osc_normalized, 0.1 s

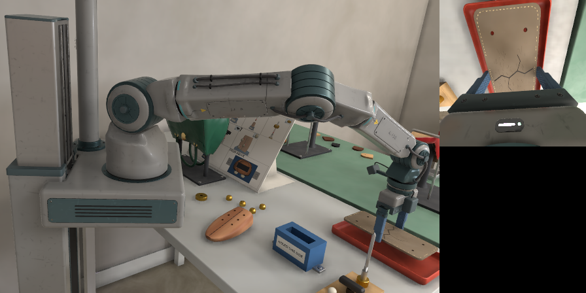R 722 -62 50, 0 0 -100, 87 49 0, 99. Base. Camera 104 -886 555, 16 93 -32, 99 -14 9

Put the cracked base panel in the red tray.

[0.002, -0.001, -0.005, -0.005, -0.002, -0.001, -0.62, 0.000, 0.000, 0.000]
